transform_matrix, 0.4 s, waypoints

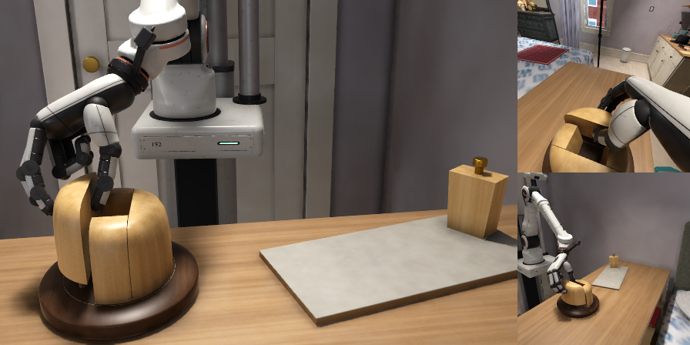R 645 -102 140, 47 5 -88, 10 -100 0, 43, tips 21 33 177, 33 97 178, 9 97 178, -14 61 79, -31 59 72. Camera 1398 149 449, -94 2 -34, 2 100 -1
matrix: 0.878 0.100 0.468 0.645 0.086 -0.995 0.050 -0.102 0.471 -0.003 -0.882 0.140; gripper: 0.043; thumb: 0.021 0.033 0.177; index: 0.033 0.097 0.178; middle: 0.009 0.097 0.178; ring: -0.014 0.061 0.079; little: -0.031 0.059 0.072

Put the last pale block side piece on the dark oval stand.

matrix: 0.877 0.099 0.471 0.645 0.086 -0.995 0.050 -0.098 0.474 -0.003 -0.881 0.137; gripper: 0.028; thumb: 0.023 0.057 0.171; index: 0.032 0.086 0.175; middle: 0.009 0.085 0.173; ring: -0.015 0.060 0.079; little: -0.030 0.059 0.073
